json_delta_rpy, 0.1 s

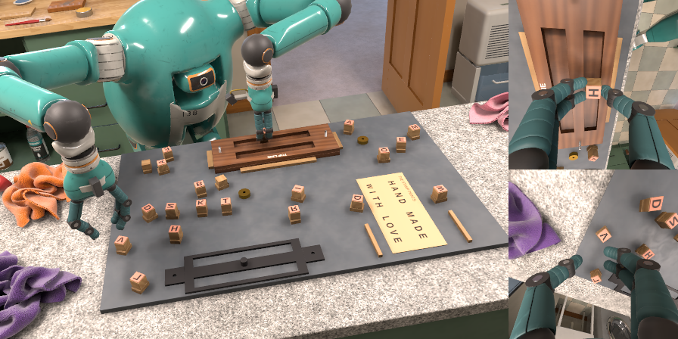R 532 -463 971, 0 0 -100, 0 100 0, 31, tips 0 -25 146, 12 23 147, -12 23 147. L 425 7 924, -13 7 -99, -85 51 15, 17, tips 0 18 146, 12 -17 146, -12 -16 146. Base. Camera 1300 -627 1605, -66 45 -60, 61 79 -9

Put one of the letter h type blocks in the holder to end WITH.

{"right": {"grip": 0.25}, "left": {"position": {"x": 0.6, "y": -0.4, "z": -1.6}, "rotation": {"roll": -0.8, "pitch": -0.7, "yaw": 0.0}, "grip": 0.02}}
